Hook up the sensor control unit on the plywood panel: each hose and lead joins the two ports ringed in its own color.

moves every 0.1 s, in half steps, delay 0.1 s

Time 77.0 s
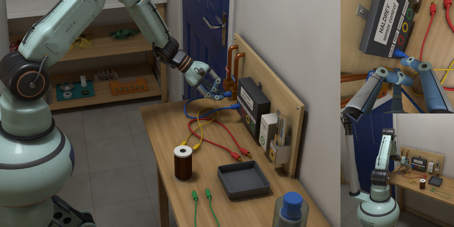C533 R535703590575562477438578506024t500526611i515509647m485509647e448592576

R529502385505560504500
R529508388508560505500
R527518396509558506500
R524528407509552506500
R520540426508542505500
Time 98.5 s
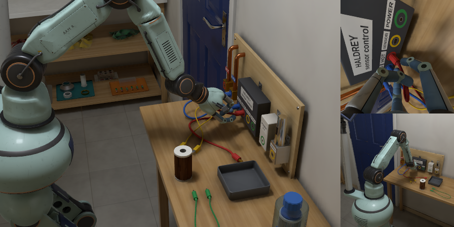C533 R543712576572563530432573511024t500525611i515508647m485508647e458595558

R487476491503510508500
R484470486504518514500m500500499
R479470482507526522500
R478474481508538528500
R477480482509546532500
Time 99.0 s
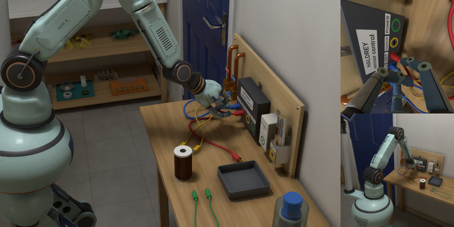C533 R538705572567571521426563526024t500526611i515508647m485508646e451587558

R478486483507548533500
R479492482506546532500
R480496484504546528500
R482498486500546523500
R483498485498546520500
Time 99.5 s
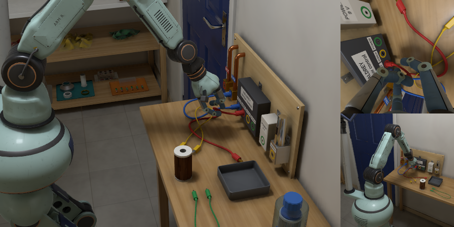C533 R532703567550587500431539561024t500526611i515508647m485508646e445582561

R483498485497552521500
R478500483496558524500
R476502484492562521500
R478502483490564518500
R479502485486564516500
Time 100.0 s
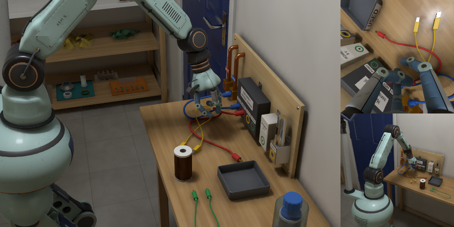C533 R526703562526594475464533587024t500526611i515508647m485508646e447584565

R477506486483564515500
R476508484480562513500
R476512484476560510500
R480520487473558510500
R483530487473552510500
